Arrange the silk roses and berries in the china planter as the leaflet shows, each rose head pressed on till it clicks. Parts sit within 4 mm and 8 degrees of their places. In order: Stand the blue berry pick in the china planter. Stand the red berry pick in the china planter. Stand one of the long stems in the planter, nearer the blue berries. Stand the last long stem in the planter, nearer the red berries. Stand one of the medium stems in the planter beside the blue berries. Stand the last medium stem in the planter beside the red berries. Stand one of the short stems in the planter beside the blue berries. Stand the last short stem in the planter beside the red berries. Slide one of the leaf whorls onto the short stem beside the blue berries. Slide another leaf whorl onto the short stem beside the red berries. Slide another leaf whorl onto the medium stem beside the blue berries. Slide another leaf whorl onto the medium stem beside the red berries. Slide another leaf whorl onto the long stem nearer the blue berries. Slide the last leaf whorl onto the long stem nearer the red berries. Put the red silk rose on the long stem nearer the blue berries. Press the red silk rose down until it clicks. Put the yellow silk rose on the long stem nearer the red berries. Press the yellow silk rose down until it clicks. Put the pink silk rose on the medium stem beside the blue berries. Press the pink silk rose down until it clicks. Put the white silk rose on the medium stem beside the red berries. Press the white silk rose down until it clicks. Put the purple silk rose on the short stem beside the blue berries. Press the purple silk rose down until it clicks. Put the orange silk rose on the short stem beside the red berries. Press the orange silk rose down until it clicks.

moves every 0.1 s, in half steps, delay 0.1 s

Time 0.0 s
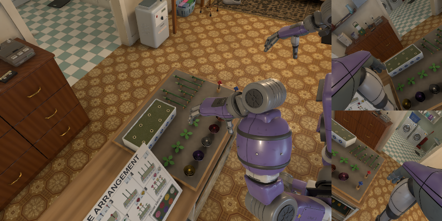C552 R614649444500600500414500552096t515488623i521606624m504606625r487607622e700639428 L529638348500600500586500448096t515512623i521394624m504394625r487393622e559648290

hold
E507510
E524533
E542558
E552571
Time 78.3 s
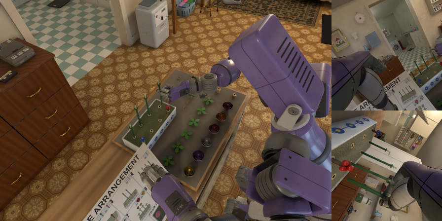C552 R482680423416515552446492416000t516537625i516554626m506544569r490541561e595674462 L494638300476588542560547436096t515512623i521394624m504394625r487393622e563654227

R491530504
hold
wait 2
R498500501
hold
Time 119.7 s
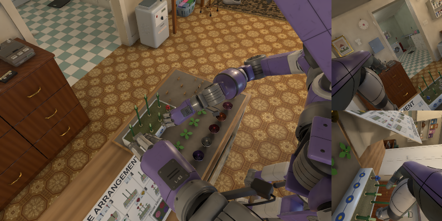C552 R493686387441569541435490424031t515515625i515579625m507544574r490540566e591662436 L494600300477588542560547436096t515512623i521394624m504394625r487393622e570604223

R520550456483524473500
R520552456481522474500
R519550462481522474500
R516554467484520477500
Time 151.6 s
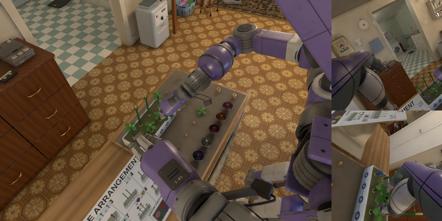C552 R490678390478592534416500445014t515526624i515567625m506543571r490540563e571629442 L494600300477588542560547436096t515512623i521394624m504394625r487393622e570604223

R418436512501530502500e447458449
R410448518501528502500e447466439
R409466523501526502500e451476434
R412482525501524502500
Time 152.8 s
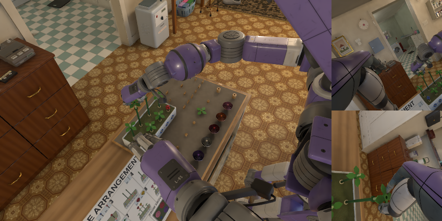C552 R459667397491591540402500478014t515526624i515567625m506543571r490540563e552621418 L494600300477588542560547436096t515512623i521394624m504394625r487393622e570604223

R500516500496500501500
R500518500496500501500
R500516500
R500516500
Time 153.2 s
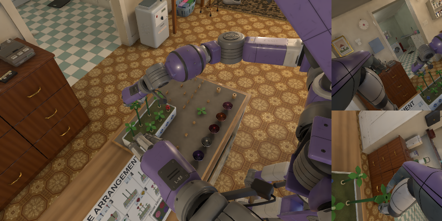C552 R459669397491592538402499478014t515526624i515567625m506543571r490540563e553622419 L494600300477588542560547436096t515512623i521394624m504394625r487393622e570604223

R500520500
R500522500
R500518500
R500510500
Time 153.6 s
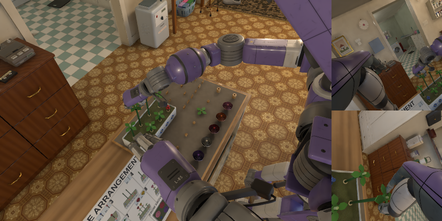C552 R459674397491592537402499478014t515526624i515567625m506543571r490540563e553625418 L494600300477588542560547436096t515512623i521394624m504394625r487393622e570604223

hold
hold
Rt500502500
R500498500t500501500i500499500
Rt500499500i500501500
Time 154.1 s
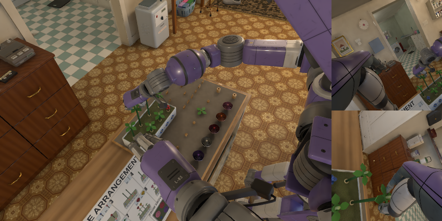C552 R459674397491592537402499478014t515526624i515567625m506543571r490540563e553625418 L494600300477588542560547436096t515512623i521394624m504394625r487393622e570604223

R500494500t500499500i500502500
R500478500t500498500i500502500
R507458500t500497500i500503500
R536454502497502500500t500494500i500506500m500500501r500500501e515474538
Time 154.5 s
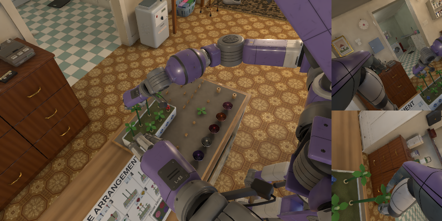C552 R459672397491592537402499478016t515525624i515568625m506543571r490540563e553624419 L494600300477588542560547436096t515512623i521394624m504394625r487393622e570604223

R567460501494504499500t500491500i500510500m500500502r500500502
R592476506493504497500
R606492504493506497500m500500502r500500502
R608502504493506497500m500500502
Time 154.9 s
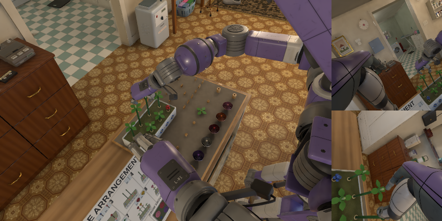C552 R474664397491594534402498480030t514516624i515578625m506543572r490540565e562621434 L494600300477588542560547436096t515512623i521394624m504394625r487393622e570604223

R605508506492506496500e556506561
R605522516492506496500
R599536525492506496500
R589550535492506496500
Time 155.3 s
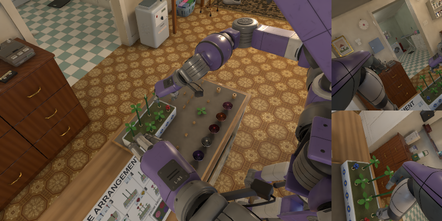C552 R493666398493595530401498484031t514515624i515579625m506543574r490540566e572623444 L494600300477588542560547436096t515512623i521394624m504394625r487393622e570605223

R582562543492506496500
R572570547493506497500
R567572546493506497500e580524534
R565576547493506497500e581520528
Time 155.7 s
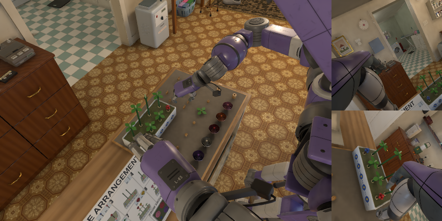C552 R510678407496597525401499488031t514515624i515579625m506543574r490540566e588630453 L494600300477588542560547436096t515512623i521394624m504394625r487393622e570605223

R564574548492506499500e583520524
R563576551492506499500e583520520
R559574549493506497500e576514514
R552576542494506499500e563514506
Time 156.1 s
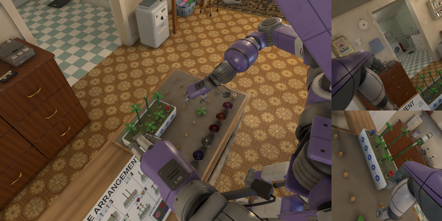C552 R524694416498598520400499493031t514515624i515579625m506543574r490540566e605634459 L494600300477588542560547436096t515512623i521394624m504394625r487393622e570605223

R540576533
R526568519497502500500
R510554507
R502530499
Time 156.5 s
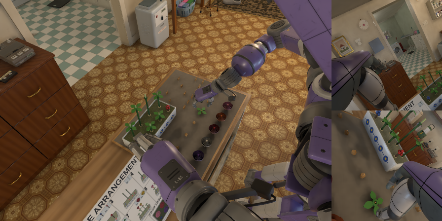C552 R533711424499599517400500496031t514515624i515579625m506543574r490540566e616639459 L494600300477588542560547436096t515512623i521394624m504394625r487393622e570605223

hold
hold
hold
R500512503t501506500i500494500
R498524504t501512500i500489500
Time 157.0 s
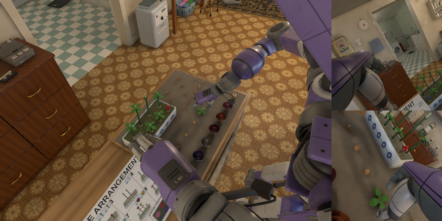C552 R533713423499599517400500496031t514515624i515579625m506543574r490540566e616640458 L494600300477588542560547436096t515512623i521394624m504394625r487393622e570604223

R500528503t500508500i500491500
R500520500t500503500i500498500m500500499r500500499
R500510500i500498500m500501500r500500501
Rt500503500i500496500
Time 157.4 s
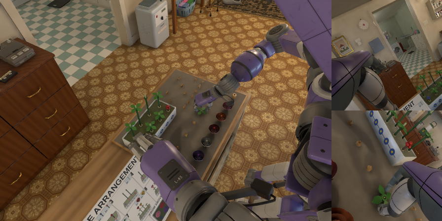C552 R533718424499599517400500496018t515523624i515571625m506543574r490540565e615642457 L494600300477588542560547436096t515512623i521394624m504394625r487393622e570604223

Ri500496500m500500501r500500501
Ri500497499m500500499r500500499
R500500500t500503499i500497499m500500498r500500498
Rm500500497r500500497
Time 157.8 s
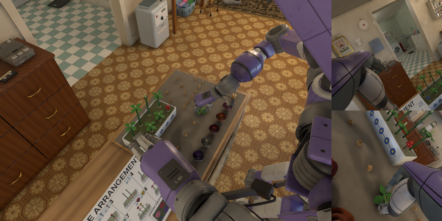C552 R533718424499599517400500496015t515525624i515567625m506544574r490540566e615642457 L494600300477588542560547436096t515512623i521394624m504394625r487393622e570604223

hold
R500498500m500500498
R500484500r500501499
R497464500
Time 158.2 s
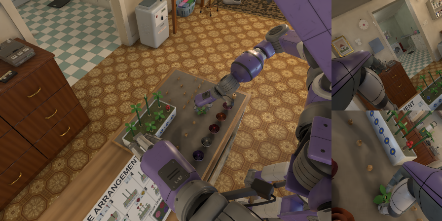C552 R533718424499599517400500496014t515526624i515567625m506544571r490540563e615642457 L494600300477588542560547436096t515512623i521394624m504394625r487393622e570604223

R488440496500498500500
R474426491e478468511
R455420485502496499500e457468506
R439424480502494499500e443474499
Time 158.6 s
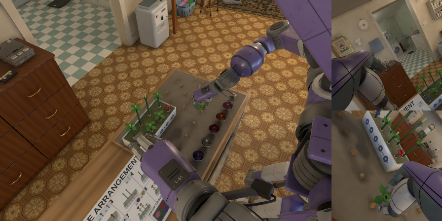C552 R530707423498599517400499495014t515526624i515567625m506544570r490541563e614637459 L494600300477588542560547436096t515512623i521394624m504394625r487393622e570605223

R429424477500494500500e437474494
R428426475500494500500
R428422475500494500500
R428424475500494500500
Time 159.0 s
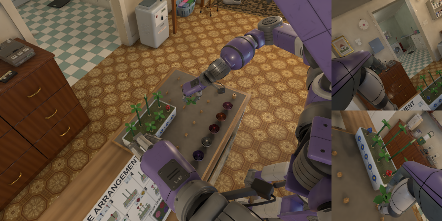C552 R516691418498598518400500491014t515526624i515567625m506544570r490541563e601632458 L494600300477588542560547436096t515512623i521394624m504394625r487393622e570604223

R427424476500494500500
R428428475500494500500
R423430478500492500500e434462473
R418436485500492500500e434462466
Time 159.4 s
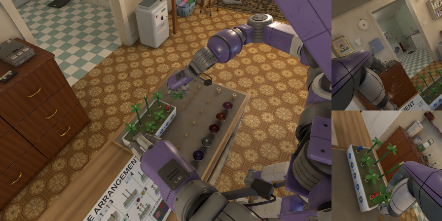C552 R501675413498598517401500486014t515526624i515567625m506544570r490541563e587626454 L494600300477588542560547436096t515512623i521394624m504394625r487393622e570604223

R408448492501494502500e434470459
R403460498500494503500e434478451
R404476502498494501500
R411484506501494502500
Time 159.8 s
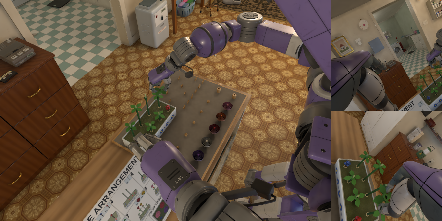C552 R480663411497599517402500480014t515526624i515567625m506544570r490541563e569618442 L494600300477588542560547436096t515512623i521394624m504394625r487393622e570604223

R440508506
R463526504
R485530503
R496520501
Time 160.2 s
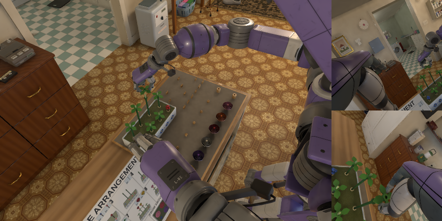C552 R468665412497598517402501478014t515526624i515567625m506544570r490541563e563620435 L494600300477588542560547436096t515512623i521394624m504394625r487393622e570604223

R501510502
hold
hold
hold
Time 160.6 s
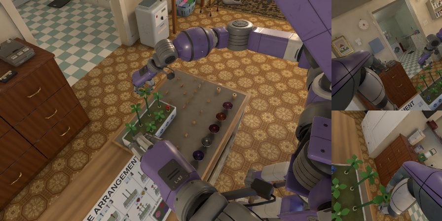C552 R468667412496598517402500478014t515526624i515567625m506544570r490541563e563621435 L494600300477588542560547436096t515512623i521394624m504394625r487393622e570604223

R500508500497500500500
R498516501
R500518503499500498500
R500516500
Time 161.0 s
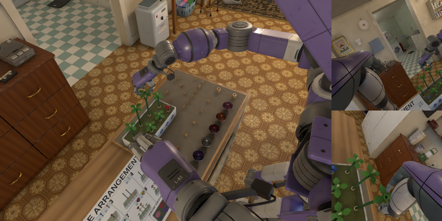C552 R468669412497599516402500478014t515526624i515567625m506544570r490541563e563622435 L494600300477588542560547436096t515512623i521394624m504394625r487393622e570604223

R500518500
R500520500
R500520500
R500518500
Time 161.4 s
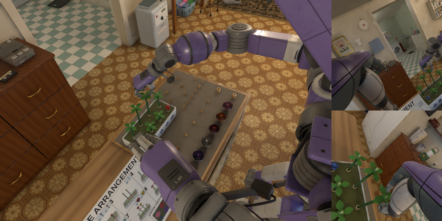C552 R468673412497599516402501478014t515526624i515567625m506544570r490541563e563623435 L494600300477588542560547436096t515512623i521394624m504394625r487393622e570604223

R500510500
hold
hold
Rt500501500i500499500
R500498500t499500500i500499500
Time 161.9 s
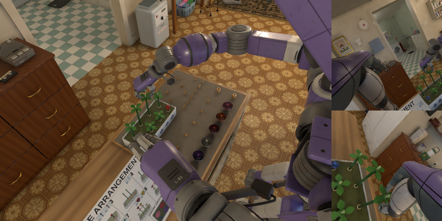C552 R468674412497599516402500478015t515526624i515567625m506544570r490541563e563625435 L494600300477588542560547436096t515512623i521394624m504394625r487393622e570604223

Rt500499500i500501500
R500494500t500498500i500502500
R500476500t500497500i500503500
R506456498500498500500t500497500i500503500e503474510
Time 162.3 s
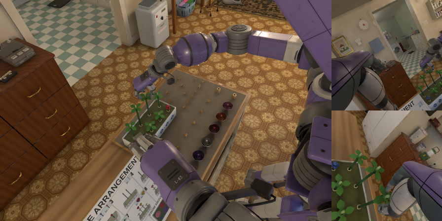C552 R468672412497599516402500478017t515524624i515569625m506544570r490541563e563624435 L494600300477588542560547436096t515512623i521394624m504394625r487393622e570604223

R527454490501488502500t500491500i500509500m500500502r500500501e520474528
R550464484502478503500t501486500i500514500r500499502
R571478479503470505500t501483500i500518500m500500503r500499503
R585492474503464505500t500487500
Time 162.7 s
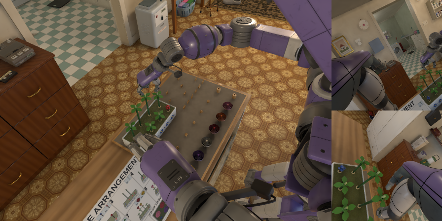C552 R475664410493598517405499468033t515514624i515580625m506544572r490541564e567620440 L494600300477588542560547436096t515512623i521394624m504394625r487393622e570605223

R590502471503462505500m500500502
R592508471503460505500
R592518474505460504500e563506541
R592528474505460504500e564508535
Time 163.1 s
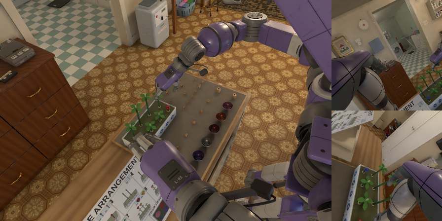C552 R494665404483597518418496443048t515503624i515589625m506544574r490540566e580622450 L494600300477588542560547436096t515512623i521394624m504394625r487393622e570605223

R583534478503460505500e558512527
R573538482503462505500
R571546486502462503500
R571548486503460505500
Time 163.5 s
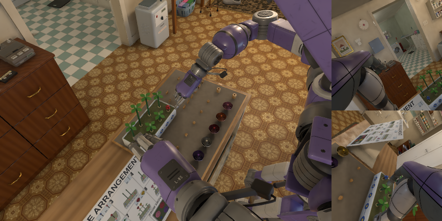C552 R512673399474595514440496420048t515503624i515589625m506544574r490540566e596625458 L494600300477588542560547436096t515512623i521394624m504394625r487393622e570605223

R571554486503460505500
R571556486505462504500
R574558487506462505500
R572556488505462507500
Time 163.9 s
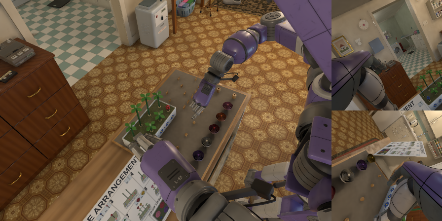C552 R527685396466594510465497406048t515503624i515589625m506544574r490540566e607629460 L494600300477588542560547436096t515512623i521394624m504394625r487393622e570605223

R572558488503460505500
R568560489503462505500
R559562490503466505500e524510500
R549566492503472505500
